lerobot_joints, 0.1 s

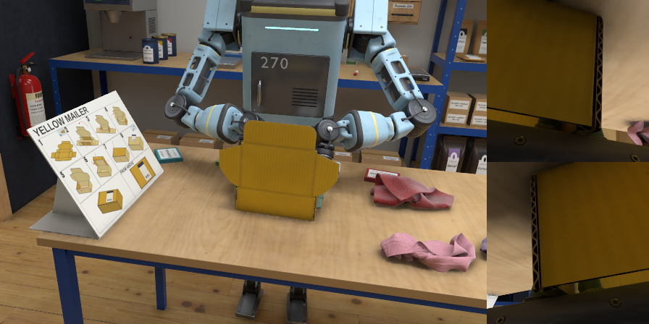R joints 46 21 -64 103 2 -82 68, 481 -84 29, 62 -3 -79, 5 100 0, 17. L joints 55 33 -73 105 12 -73 70, 491 126 27, 60 -3 -80, 5 100 -1, 13. Torso joints 484. Base. Camera 1558 99 571, -91 -15 -38, -18 98 3
{"right_j1.pos": 45.9, "right_j2.pos": 21.2, "right_j3.pos": -63.8, "right_j4.pos": 103.0, "right_j5.pos": 1.7, "right_j6.pos": -82.4, "right_j7.pos": 67.9, "right_grip.pos": 16, "left_j1.pos": 54.9, "left_j2.pos": 32.6, "left_j3.pos": -73.2, "left_j4.pos": 105.5, "left_j5.pos": 12.4, "left_j6.pos": -73.0, "left_j7.pos": 70.2, "left_grip.pos": 12, "t1.pos": 484.4, "forward.pos": 0.0, "left.pos": 0.0, "turn_left.pos": 0.0}

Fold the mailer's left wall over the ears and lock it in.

{"right_j1.pos": 46.3, "right_j2.pos": 21.1, "right_j3.pos": -63.3, "right_j4.pos": 103.7, "right_j5.pos": 2.9, "right_j6.pos": -83.1, "right_j7.pos": 67.0, "right_grip.pos": 24, "left_j1.pos": 55.2, "left_j2.pos": 32.9, "left_j3.pos": -72.9, "left_j4.pos": 106.7, "left_j5.pos": 13.0, "left_j6.pos": -73.8, "left_j7.pos": 69.7, "left_grip.pos": 24, "t1.pos": 484.3, "forward.pos": 0.0, "left.pos": -0.1, "turn_left.pos": 0.0}
